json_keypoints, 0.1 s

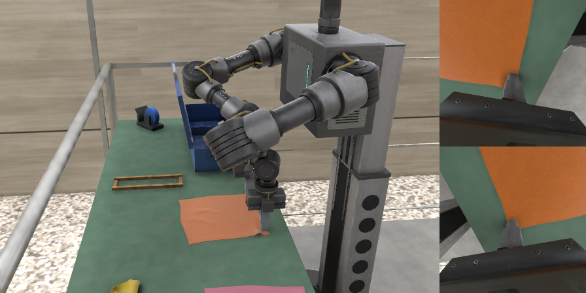R 279 -4 14, 1 1 -100, 100 -8 1, 0. L 281 196 14, 0 0 -100, -100 7 0, 0. Base. Camera 615 1271 786, -16 -90 -41, -98 18 0
{"right": {"points": [277.5, -4.6, 133.6, 268.9, -2.9, 13.5, 288.9, -4.5, 13.7]}, "left": {"points": [280.4, 195.9, 133.7, 270.9, 196.5, 13.6, 290.9, 195.1, 13.7]}, "base": [0.0, 0.0, 0.000]}

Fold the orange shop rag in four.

{"right": {"points": [265.8, -4.0, 131.5, 257.0, -2.6, 11.4, 276.9, -4.1, 11.6]}, "left": {"points": [267.7, 196.5, 132.5, 258.1, 197.2, 12.5, 278.1, 195.8, 12.6]}, "base": [0.1, 0.0, 0.000]}
